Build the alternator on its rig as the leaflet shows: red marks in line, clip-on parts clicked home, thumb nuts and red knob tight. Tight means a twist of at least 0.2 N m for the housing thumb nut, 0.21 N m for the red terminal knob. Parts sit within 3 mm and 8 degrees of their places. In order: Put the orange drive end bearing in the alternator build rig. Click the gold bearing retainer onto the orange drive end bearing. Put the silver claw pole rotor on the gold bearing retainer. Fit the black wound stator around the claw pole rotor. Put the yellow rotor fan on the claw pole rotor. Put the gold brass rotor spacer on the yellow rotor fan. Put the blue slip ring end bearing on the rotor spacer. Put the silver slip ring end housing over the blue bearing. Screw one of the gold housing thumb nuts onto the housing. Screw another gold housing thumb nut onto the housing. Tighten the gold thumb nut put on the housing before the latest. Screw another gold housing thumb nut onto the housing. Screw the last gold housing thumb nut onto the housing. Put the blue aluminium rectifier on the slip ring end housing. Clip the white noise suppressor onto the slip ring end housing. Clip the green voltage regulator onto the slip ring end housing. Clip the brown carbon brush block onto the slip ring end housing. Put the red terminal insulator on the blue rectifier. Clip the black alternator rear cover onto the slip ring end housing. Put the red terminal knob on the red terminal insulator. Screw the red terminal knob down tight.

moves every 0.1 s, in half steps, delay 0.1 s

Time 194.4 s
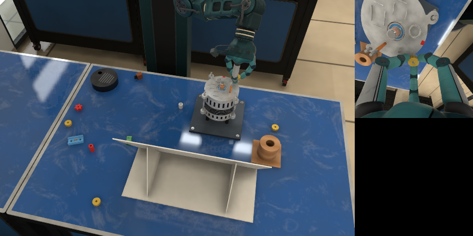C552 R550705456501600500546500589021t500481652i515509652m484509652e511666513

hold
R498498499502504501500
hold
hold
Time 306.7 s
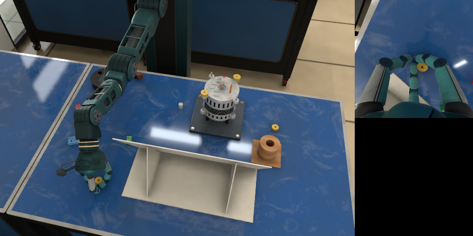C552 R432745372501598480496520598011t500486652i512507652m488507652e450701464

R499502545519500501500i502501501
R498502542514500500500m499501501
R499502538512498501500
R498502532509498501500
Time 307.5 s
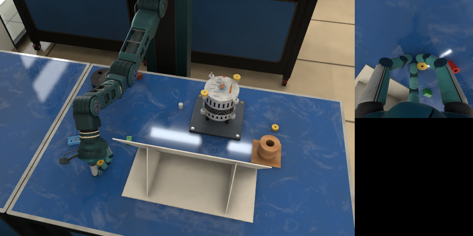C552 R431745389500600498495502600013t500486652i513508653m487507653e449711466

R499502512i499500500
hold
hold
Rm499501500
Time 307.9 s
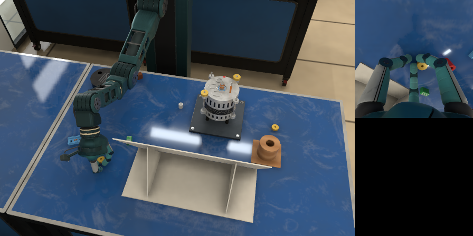C552 R431745391500600499495501600012t500486652i513507653m488507653e449714467

R501498498
R501478498
R501454498t500497500i503502500m498501500
R500442500500496500500t500491500i507504500m493504500
R499450504500488500500t500488500i511506500m490506500
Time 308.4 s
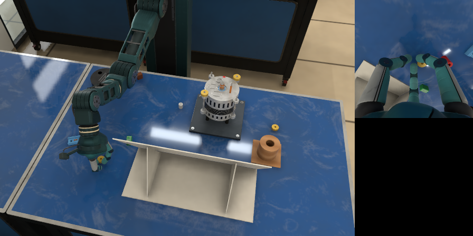C552 R431740391500600499495501600014t500485652i513507653m486508653e449711466

R499470509500474500500
R499492512500460500500t500495500
R499512516502446501500
R498520518502440501500
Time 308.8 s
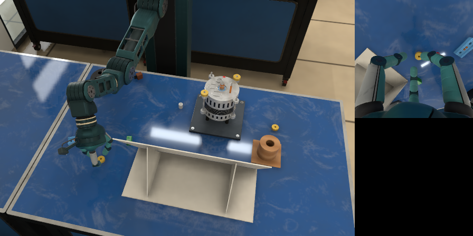C552 R431734393500600499477501597037t500473652i523513653m477513653e446706466

R499522516501444498500
R500520514501454498500
R499516512500468500500
R500512507500478500500
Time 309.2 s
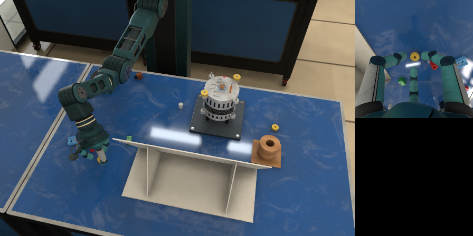C552 R431738396500600500441500581038t500473652i524514653m476514653e443706467

R501508503
R499502502501496498500
R500500500
hold
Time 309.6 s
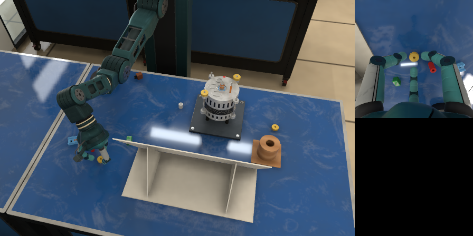C552 R431740397500600500434500575038t500473652i524514653m476514653e442706467

hold
R501504503
R501508503
R499520502
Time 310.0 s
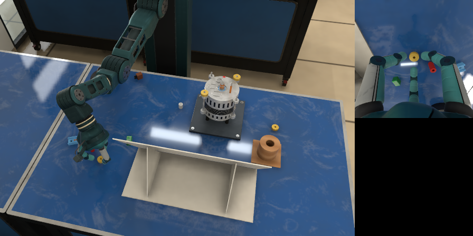C552 R431740398500600500433500574038t500473652i524514653m476514653e442706468

R500526500
R500524500
R500514500
hold
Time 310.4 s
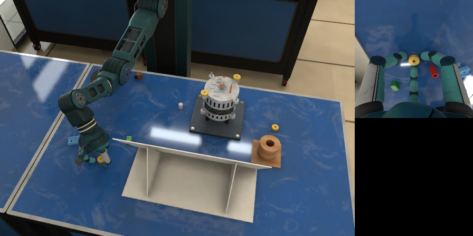C552 R431745397500600500433500574038t500473652i524514653m476514653e442709468

hold
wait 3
Rt500505500i495497500m505497500
Rt500511500i490494500m510494500
Rt500507500i495497500m505497500
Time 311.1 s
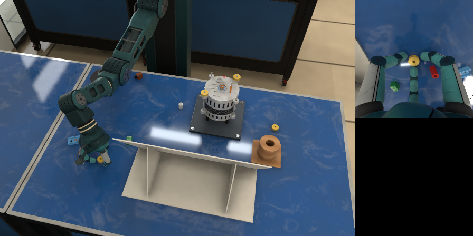C552 R431745398500600500433500575033t500476652i521512653m479512653e443710468

Rt500505498i493496497m507496497
Rt500509496i487492493m513492493
Rt500515492i480488488m520489488
Rt500515493
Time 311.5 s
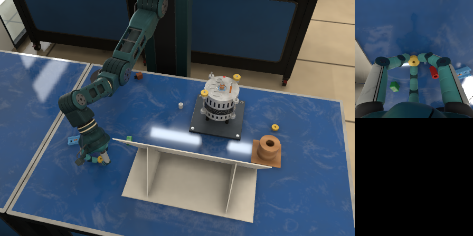C552 R431745398500600500433500575021t500481652i516509652m484509652e443710468

hold
hold
R500498500
R500494500e500494500
R500486500e500488500
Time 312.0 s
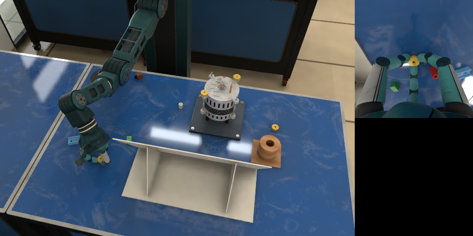C552 R431745398500600500433500575019t500482651i516509652m485509651e443710468

R500480500e500480500
R500474500e500474500
R500466500e500466500
R500460500e500462500
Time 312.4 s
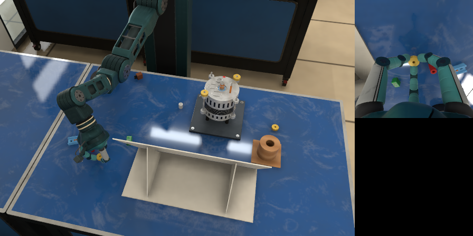C552 R431740398500600500433500575019t500482651i516509652m485509651e442706468

R500454500e500458500
R500452500e501456498
R500456500e500460500
R500462500e500464500
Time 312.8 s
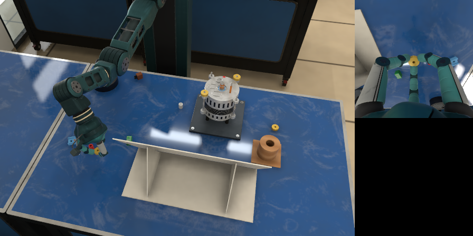C552 R431731397500600500433500575019t500482651i516509652m485509651e442697468

R500466500e502466501
R500464500e502464501
R500462500e502462501
R500462500e502462501
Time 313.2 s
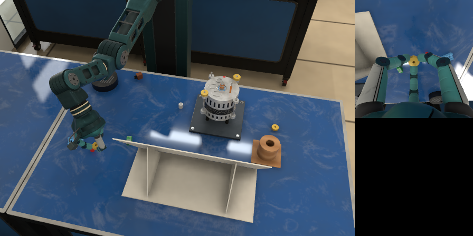C552 R431724397500600500433500575019t500482651i516509652m485509651e442689468

R500460500e500462500
R500464500e500466500
R500468500e502468501
R500466500e502466501
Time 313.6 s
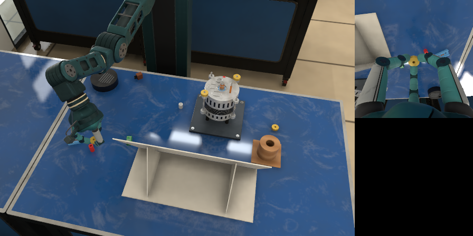C552 R431715397500600500433500575019t500482651i516509652m485509651e442681468

R500466500e502466501
R500464500e502466501
R500466500e502466501
R500464500e502464501
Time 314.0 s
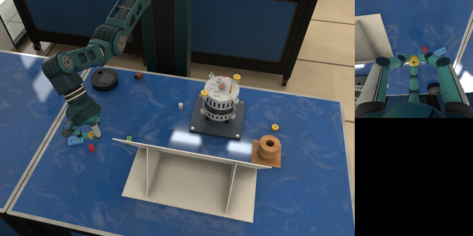C552 R431708397500600500433500575019t500482651i516509652m485509651e442674468

R500462500i482488489m517489490e502462501
R500462500i482488489m517489490e502464501
R500466500i482488489m517489490e502466501
R500464500i482488489m517489490e502466501
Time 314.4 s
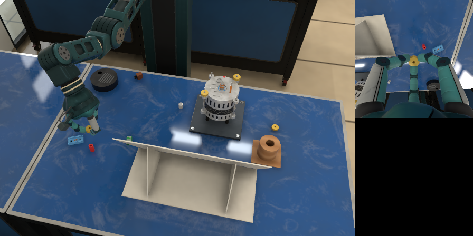C552 R431700397500600500433500575019t500482651i516509652m485509651e442666468

R500464500i482488489m517489490e500466500
R500468500i482488489m517489490e502470501
R502470501i482488489m517489490e502470501
R500464500i482488489m517489490e501464503
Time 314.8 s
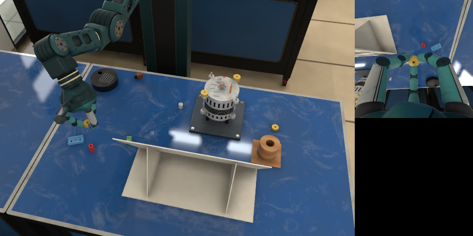C552 R431693397500600500433500575019t500482651i516509652m485509651e442659468

R500460500i482488489m517489490e502460501
R499460502i482488489m517489490e500460500
R500460500i482488489m517489490e501460503
R500458500i482488489m517489490e500458500
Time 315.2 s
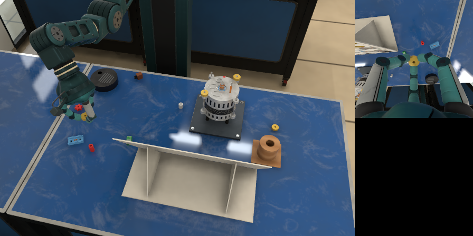C552 R431686397500600500433500575019t500482651i516509652m485509651e442651468

R500458500i482488489m517489490e500460500
R500462500i482488489m517489490e500464500
R500466500i482488489m517489490e502468501
R500466500i482487489m517489490e502468501
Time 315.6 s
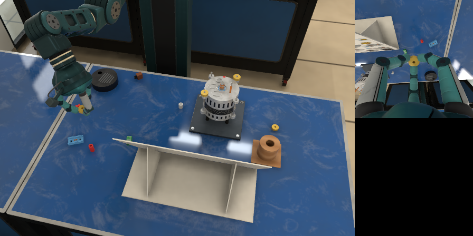C552 R431677397500600500433500575019t500482651i516509652m485509651e442643468

R500468500i482487489m517489490e502468501
R500466500i482487489m517489490e502466501
R500466500i482487489m517489490e502466501
R500464500i482487489m517489490e502466501
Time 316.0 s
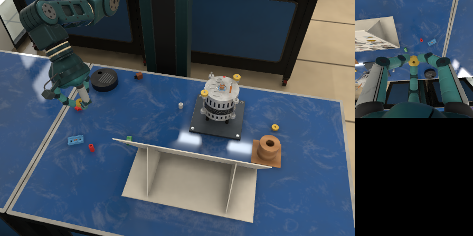C552 R431670397500600500433500575019t500482651i516509652m485509651e442636468

R500466500i482487489m517489490e502466501
R500464500i482487489m517489490e502464501
R500460500i483487489m517489490e500462500
R502466501i483487489m517489490e502468501
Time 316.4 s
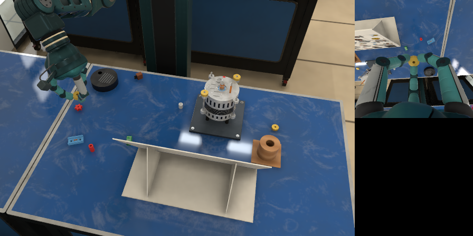C552 R431663397500600500433500575019t500482651i516509652m485509651e442629468

R502464501i483487489m517489490e502466501
R500462500i483487489m517489490e500462500
R500464500i483487489m517489490e500464500
R499466502i483487489m517489490e500466500
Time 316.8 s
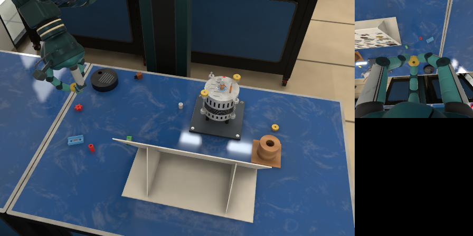C552 R431656397500600500433500575019t500482651i516509652m485509651e442621468

R500464500i483487489m517489490e500464500
R500466500i483487489m517489490e500466500
R500472500i483487489m517489490e502470501
R500478500i483487489m517489490e501474503
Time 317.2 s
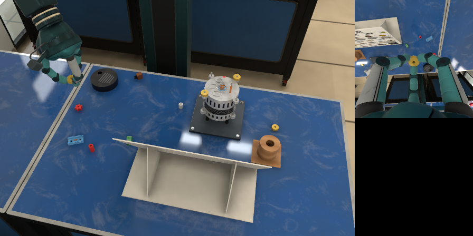C552 R431648398500600500433500575019t500482651i516509652m485509651e442614468

R500486500t500515493i483487489m517489490e502482501
R500494500i483487489m517489490
Ri483487489m517489490
Ri483487489m517489490
Ri483487489m517489490
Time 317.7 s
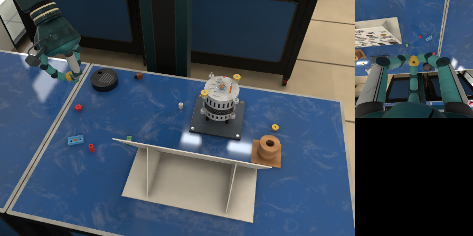C552 R431645397500600500433500575019t500482651i516509652m485509651e443610468

Ri483487489m517489490
Ri483487489m517489490
R500492500i483487489m517489490e502492501
R500478500i483487489m517489490e502480501
R500470500i483487489m517489490e500472500
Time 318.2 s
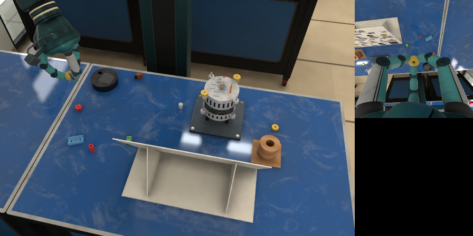C552 R431644397500600500433500575019t500482651i516509652m485509651e442609468

R501472503i483487489m517489490e500474500
R501484503i483487489m517489490
Ri483487489m517489490
Ri483487489m517489490
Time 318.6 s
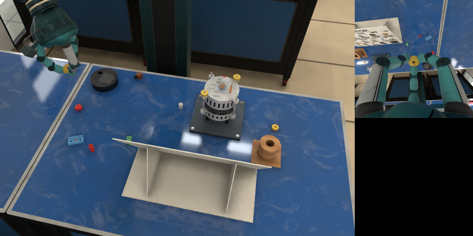C552 R431640398500600500433500575019t500482651i516509652m485509651e443604468

Ri483486489m517489490
Ri483486489m517489490
R503500499i483486489m517489490
R524508504500494500500i483486489m517489490
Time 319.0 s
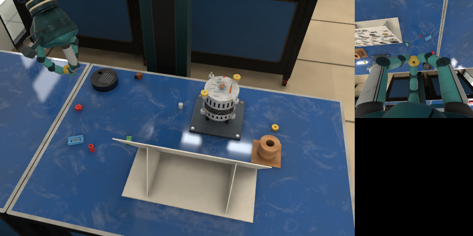C552 R431640398500600500433500575019t500482651i516509652m485509651e442604468

R552520509500486500500i483486489m517489490
R585534514500474500500i483486489m516489490
R607542517500468500500i483486489m516489490
R618546522500464500500i483486489m516489490
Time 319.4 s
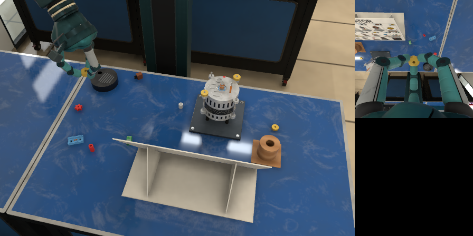C552 R444645399500600500424500565019t500482651i516509652m485509651e448612469

R617548526500464500500i483486489m516489490
R616548532502462501500i483486489m516489490
R612548537502462501500i483486489m516489490
R611546543501462498500i483486489m516489490
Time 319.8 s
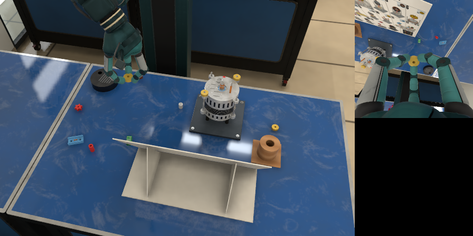C552 R469655405499600500409499542019t500482651i516509652m485509651e461624471

R608548551501462498500i483486489m516489490
R602548559501462498500i483486489m516489490
R598548566501462498500i483486489m516489490
R592548574498462499500i483486489m516489490
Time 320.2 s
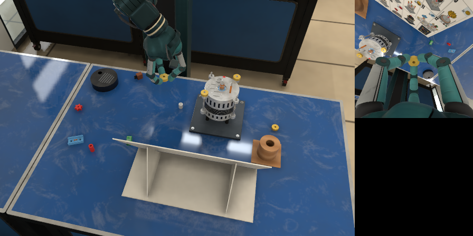C552 R489664414500600500402500519019t500482651i516509652m485509651e473635477

R587548583494462498500i483486489m516489490
R580548588488462497500i483486489m516489490
R574548594483462493500i483486489m516489490
R571548599483462493500i483486489m516489490
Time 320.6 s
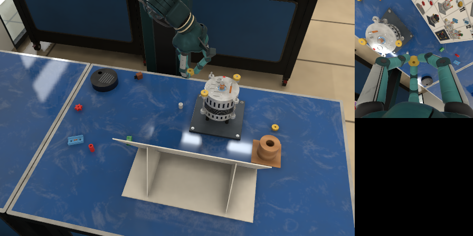C552 R510676433502600493401501487019t500482651i516509652m485509651e482648490

R568546599486464495500i483486489m516489490
R560546594498466499500i483486489m516489490
R552548584511470505500i483486489m516489490
R540554559519478511500t500515492i483486489m516489490
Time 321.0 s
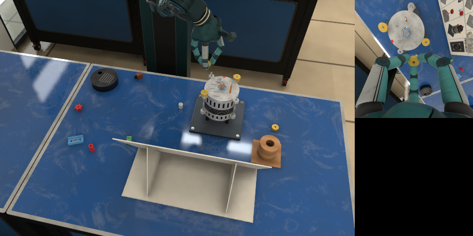C552 R524686453506599487407501462019t500482651i516509652m485509651e485660508

R525560534521486512500i483486489m516489490
R512554515516494508500i483486489m516489490
R504542505i483486489m516488491
R499524502i483486489m516488491
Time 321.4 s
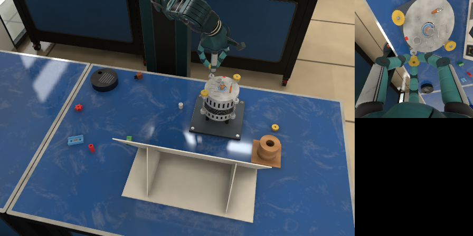C552 R529697460500600500411500454019t500482651i516509652m485509651e489660510

R499508502i483486489m516488491
Ri483486489m517488490
Ri483486489m517488490
Ri483486489m517488490
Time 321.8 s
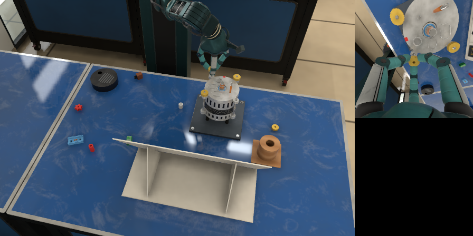C552 R529699461500600500411500454019t500482651i516509652m484509652e488661511

R500502500i483486489m517488490
Ri483486489m517488490
R499504502i483486489m517488490
R499504502i483486489m517488490
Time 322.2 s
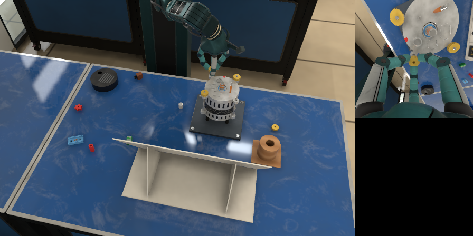C552 R529700461500600500411500454019t500482651i516509652m484509652e488661511

R500506500i483486489m517488490
R500508500i483486489m517488490
R500508500i483486489m517488490
R500508500i483486489m517488490
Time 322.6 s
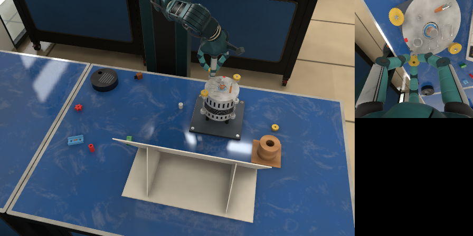C552 R529701461500600500411500454019t500482651i516509652m484509652e488661511

Ri483486489m517488490
Ri483486489m517488490
Rt500514493i483486489m517488490
Ri483486489m517488490
Ri483486489m517488490
R500506500i483486489m517488490
